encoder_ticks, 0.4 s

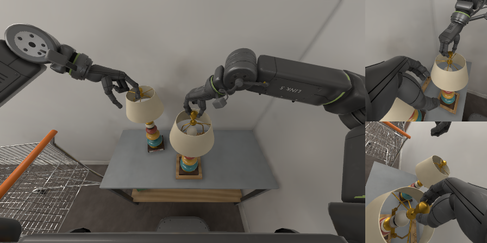R joints 100 44 -86 120 -91 61 -158, 445 -39 503, 0 0 -100, 54 84 0, 21, tips 12 22 104, 20 55 105, 5 55 105, -8 36 47, -18 35 43. L joints 88 66 -63 113 118 -71 17, 430 166 575, -32 -36 -88, -75 67 -1, 47, tips 12 -9 105, 20 -69 105, 5 -69 105, -8 -34 55, -18 -32 50. Torso joints 878. Base. Head 0 48. Camera 133 1 807, 67 0 -74, 0 -100 0
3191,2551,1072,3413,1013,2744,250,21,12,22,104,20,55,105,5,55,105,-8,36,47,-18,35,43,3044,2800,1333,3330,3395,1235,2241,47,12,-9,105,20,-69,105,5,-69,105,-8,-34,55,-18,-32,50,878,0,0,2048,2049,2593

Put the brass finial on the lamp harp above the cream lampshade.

3183,2554,1067,3419,1002,2738,253,6,13,33,101,19,49,103,5,49,103,-9,35,47,-18,34,44,3044,2800,1333,3330,3395,1235,2241,47,12,-9,105,20,-68,105,5,-68,105,-8,-34,55,-18,-32,50,878,0,0,2048,2049,2593
